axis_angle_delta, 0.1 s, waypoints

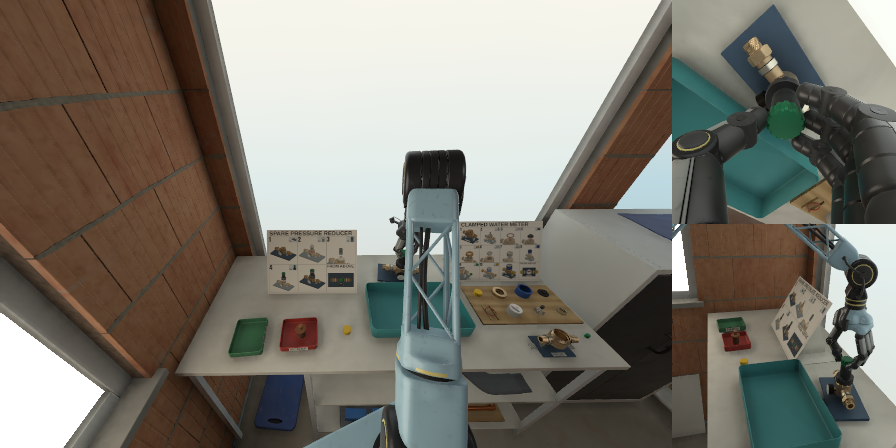R 676 -428 160, 1 0 -100, 32 -95 0, 34, tips 0 -28 176, 30 20 177, 0 30 179, -30 20 177. Camera 24 171 857, 78 -30 -55, -36 -93 0

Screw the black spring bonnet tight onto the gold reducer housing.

position: 0.1 -0.1 -0.2; rotation: 0.01 0.01 -1.00 44.2; gripper: 1.9; thumb: 0.0 0.9 -0.3; index: 0.0 -0.1 0.0; middle: 0.0 -1.3 -0.3; ring: 0.0 -0.1 0.0
